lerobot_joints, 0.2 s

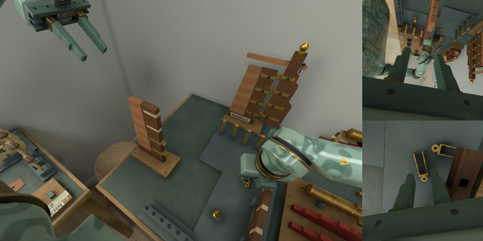R joints 99 24 -102 114 -136 89 49, 455 -44 41, 19 7 -98, 32 -95 -1, 26. L joints 95 82 -47 97 -93 137 71, 386 371 357, -5 -70 -71, 100 -7 0, 40. Torso joints 238. Base. Camera 181 39 485, 62 34 -71, 48 -88 0
{"right_j1.pos": 99.3, "right_j2.pos": 23.9, "right_j3.pos": -102.4, "right_j4.pos": 114.2, "right_j5.pos": -136.2, "right_j6.pos": 89.4, "right_j7.pos": 49.2, "right_grip.pos": 23, "left_j1.pos": 94.8, "left_j2.pos": 82.4, "left_j3.pos": -47.2, "left_j4.pos": 96.6, "left_j5.pos": -92.5, "left_j6.pos": 137.4, "left_j7.pos": 70.8, "left_grip.pos": 36, "t1.pos": 237.9, "forward.pos": 0.0, "left.pos": 0.0, "turn_left.pos": 0.0}

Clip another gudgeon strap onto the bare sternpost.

{"right_j1.pos": 98.4, "right_j2.pos": 23.5, "right_j3.pos": -103.1, "right_j4.pos": 113.6, "right_j5.pos": -137.1, "right_j6.pos": 88.9, "right_j7.pos": 49.5, "right_grip.pos": 23, "left_j1.pos": 94.8, "left_j2.pos": 82.3, "left_j3.pos": -47.2, "left_j4.pos": 96.6, "left_j5.pos": -92.6, "left_j6.pos": 137.4, "left_j7.pos": 70.7, "left_grip.pos": 36, "t1.pos": 237.8, "forward.pos": 0.0, "left.pos": -0.1, "turn_left.pos": 0.0}
